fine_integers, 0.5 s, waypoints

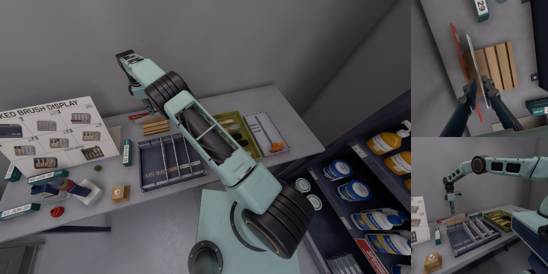R 509 501 82, 0 -1 -100, -93 -38 0, 16. Base. Camera -12 142 695, 53 6 -85, 11 -99 0
50949,50088,8194,26001,-17518,33,1601,0,0,0

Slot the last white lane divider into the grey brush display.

50892,50241,4921,25964,-17639,-46,1600,3,6,1
